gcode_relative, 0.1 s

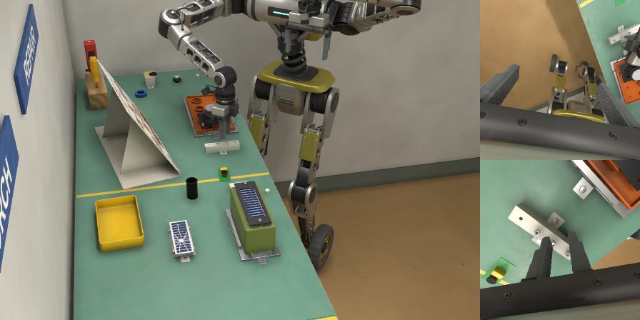R 412 -64 57, 0 -1 -100, -100 -7 0, 24. L 356 191 386, 0 0 -100, 0 -100 0, 110. Base. Camera 1948 805 1090, -74 -39 -54, -47 88 1

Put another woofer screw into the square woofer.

T1 G91 G1 X-1.4 Y9.4 Z-5.4 A-0.1 B0.0 C-1.6 S23.9
